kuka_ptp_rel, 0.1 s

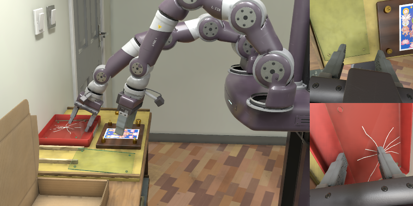R joints -3 69 21 40 0 25 96, 695 -156 45, 43 2 -90, 90 -5 42, 60. L joints -17 31 27 94 1 12 -2, 496 52 123, 26 -8 -96, -32 -95 0, 60. Torso joints 747. Base. Camera 358 1248 613, 3 -95 -32, -100 -4 1

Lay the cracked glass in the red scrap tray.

R: PTP_REL {A1 0.04, A2 -1.55, A3 0.23, A4 0.95, A5 0.20, A6 0.87, A7 -0.03}
R: GRIP(60.0)
L: PTP_REL {A1 1.55, A2 2.98, A3 -1.06, A4 -3.41, A5 0.47, A6 1.56, A7 -0.55}
